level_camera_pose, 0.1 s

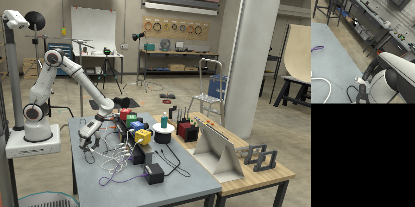R -346 754 1275, 0 100 0, -68 0 -73, 2, tips 24 50 154, 26 82 156, 9 64 89, -15 61 80, -31 60 72. Base. Camera 836, 2 31 95, 100 -8 0
R413689569500600500432500427002t500500500i500500500m500500500r500500500l500500500 B500500500

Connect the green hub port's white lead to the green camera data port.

R414686581499600500444500417000t501510495i502489495m500499501l501499501
